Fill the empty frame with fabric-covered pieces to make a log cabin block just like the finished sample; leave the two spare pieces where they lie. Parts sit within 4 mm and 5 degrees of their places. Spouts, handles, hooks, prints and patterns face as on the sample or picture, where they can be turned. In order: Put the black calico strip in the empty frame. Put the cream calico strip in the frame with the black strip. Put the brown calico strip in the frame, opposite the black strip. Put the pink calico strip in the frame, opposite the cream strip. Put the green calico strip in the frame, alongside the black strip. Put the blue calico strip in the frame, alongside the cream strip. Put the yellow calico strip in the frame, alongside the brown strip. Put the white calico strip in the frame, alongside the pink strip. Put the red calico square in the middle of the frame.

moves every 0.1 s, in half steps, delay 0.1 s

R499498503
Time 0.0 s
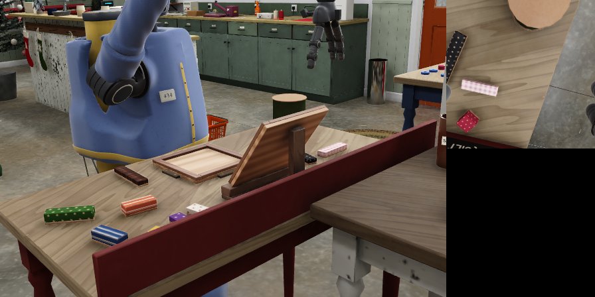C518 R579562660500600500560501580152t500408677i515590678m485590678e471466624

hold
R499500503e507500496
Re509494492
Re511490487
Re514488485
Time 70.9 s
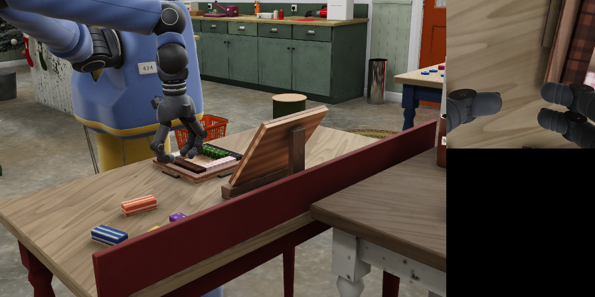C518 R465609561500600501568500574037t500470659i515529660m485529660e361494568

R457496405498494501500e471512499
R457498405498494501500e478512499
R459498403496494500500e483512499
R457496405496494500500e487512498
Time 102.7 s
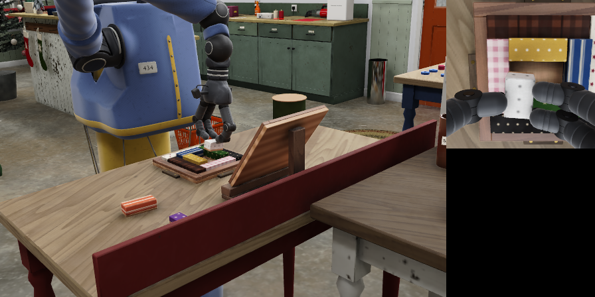C518 R487608599490599492437500578023t500475660i515521660m485521660e402471582

hold
R502498503
hold
hold
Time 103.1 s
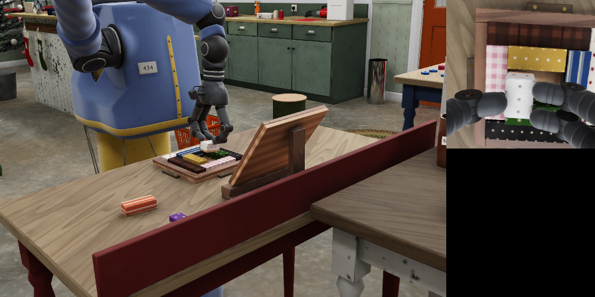C518 R486609599490599491435501576023t500475660i515521660m485521660e401471582

hold
R499500503
R499504503
R501508502499498498500
R501510502
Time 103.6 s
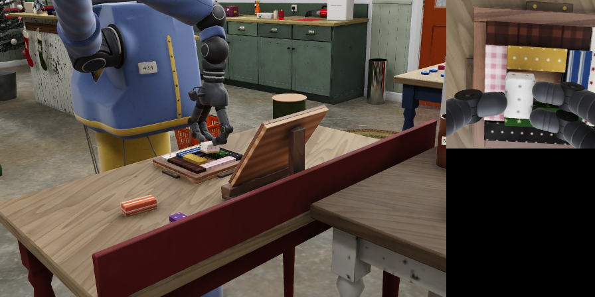C518 R485610599490599491435501576023t500475660i515521660m485521660e401471581

R499510503
R499508503
R502506503
R503504505
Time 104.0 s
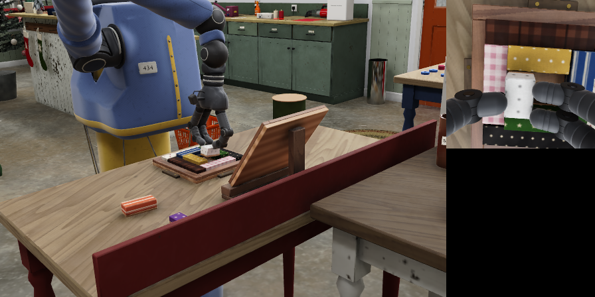C518 R485612599491599490434501575023t500475660i515521660m485521660e402473580

R503502505502500496500e491506496
R499502503507500491500
R495500499511500487500
R493502497512500486500
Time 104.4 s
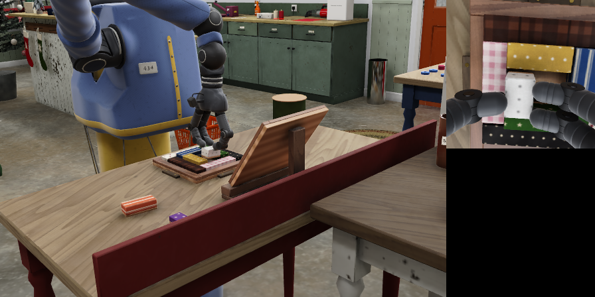C518 R486613599495600494434501575024t500475660i515521660m485521660e399474579

R496504498508500490500
R501508502504500495500
R502508503
R501508502
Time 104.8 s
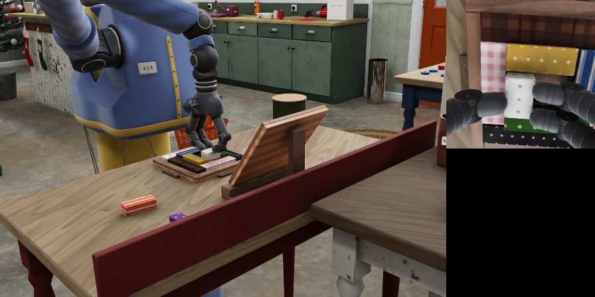C518 R485615598501600499434501575024t500475660i515521660m485521660e390479575

R500508500
R502508499
R502508499
R503508501
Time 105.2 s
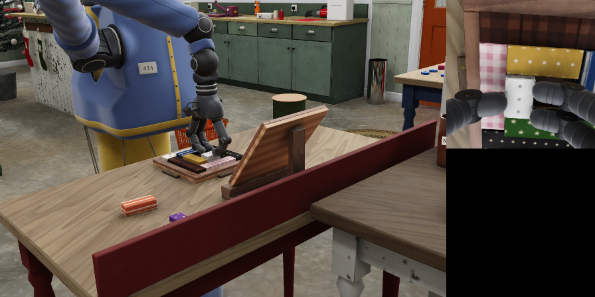C518 R485618598501600499434501575024t500475660i515521660m485521660e390480574

R503508501
R503506501
R503504501
hold
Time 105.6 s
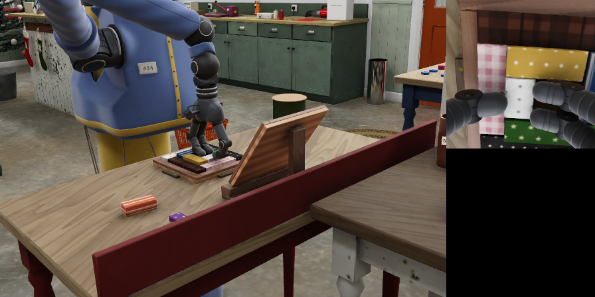C518 R485619598501600499434501575024t500475659i515521660m485521660e391482574

hold
R501498502
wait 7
Rt500509495i500493497m500494498
Rt500504498i500497499m500497499
Rt500499500i500501500m500501500
R499498503t500498500i500502500m500502500
Rt500496500i500503500m500504500
Rt500495500i500505500m500505500
Rt500489501i500511500m500511500
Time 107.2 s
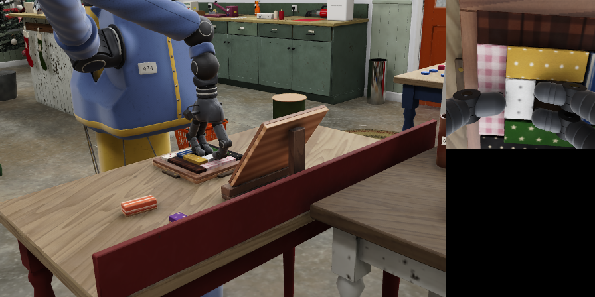C518 R485620597501600499434501575028t500473659i515523660m485524660e391482573

R502496503t500492501i500510500m500510500
Rt500495500
hold
Rt500500499
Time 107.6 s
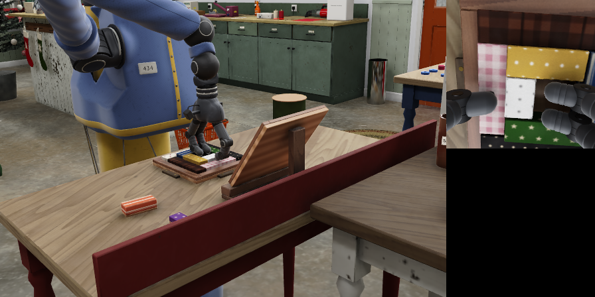C518 R486619598501600499434501575047t500464659i515534660m485534661e391482573

R501488502
R501474502
R507454503500494500500
R514438503500488500500
R540444502498484501500e524470521
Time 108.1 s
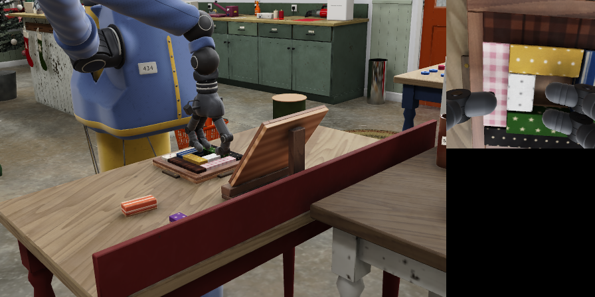C518 R486614597501600499433502574047t500464659i515534660m485534661e390479575

R575462502498480501500e562478521
R599482502501476502500e586490519
R602494500501476502500e591500516
R599498499500476500500e589506517
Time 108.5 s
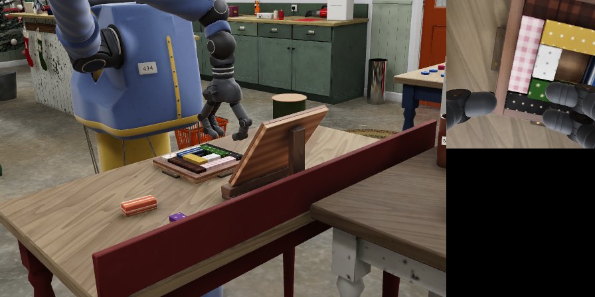C518 R500606597501600499423501563047t500464659i515534660m485534661e401474580

R599498499499476498500e587508521
R600496501499476498500e586508523
R600496501499476498500e587510525
R600498501499476498500e587512529
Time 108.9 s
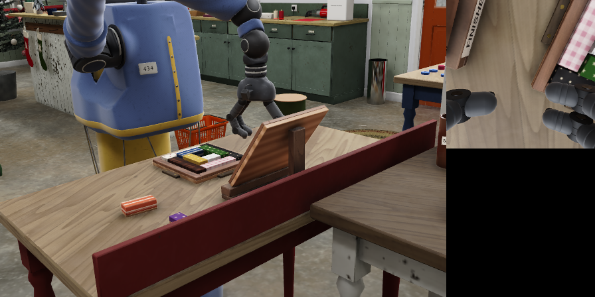C518 R522606597500600500412500548047t500464659i515534660m485534661e421474585

R602498500499476498500e587514532
R600496501499476498500e587516537
R600496501499478498500e586518539
R600498501499478498500e588520543
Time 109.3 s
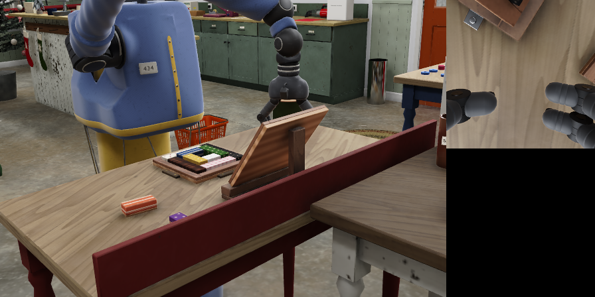C518 R542606596500600501406500533047t500464659i515534660m485534661e441476593

R600498501499476498500
R600498501498476497500
R600498501496476498500
R599498499497476499500
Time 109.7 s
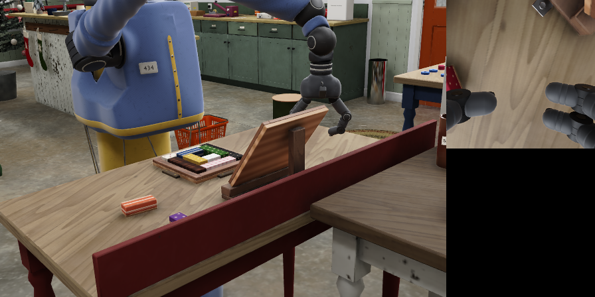C518 R567606596500600501401500514047t500464659i515534660m485534661e460480604

R600496501499476498500e592564550
R592500499499476498500e583582537
R576508499499478498500e578582537
R556512499497482499500e558562535
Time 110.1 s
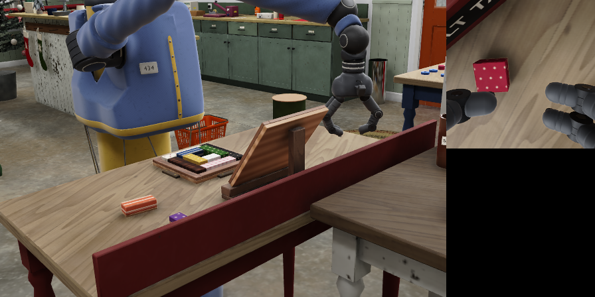C518 R588606596499600501400499495047t500464659i515534660m485534661e479492616

R534514503497488499500
R517508501499492498500
hold
R498496501499500498500
